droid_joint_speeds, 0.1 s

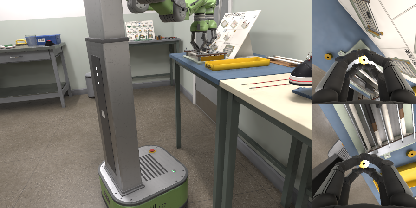R joints -28 -35 88 53 129 136 -160, 404 -28 901, 0 0 -100, 73 -69 0, 0, tips 19 -2 145, 18 4 146, -18 2 145, -18 -4 146. L joints -7 26 54 16 39 -117 161, 630 133 900, 0 -1 -100, 43 -90 0, 0, tips 19 3 146, 18 -3 146, -18 -3 146, -18 3 146. Torso joints 723. Base. Camera -434 -1000 1055, 46 82 -35, 86 -51 -6

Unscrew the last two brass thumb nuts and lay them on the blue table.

[0.00, 0.04, 0.00, 0.09, -0.19, 0.26, -0.18, 1.00, 0.000, 0.000, 0.000, 0.000, 0.000, 0.000, 0.000, 0.000, 0.000, 0.000, 0.000, 0.000, -0.01, 0.01, 0.10, -0.04, 0.06, -0.10, 0.07, 1.00, 0.000, -0.020, -0.011, 0.000, 0.019, -0.020, 0.000, 0.020, -0.012, 0.000, -0.028, -0.012, 0.008, 0.000, 0.000, 0.00]
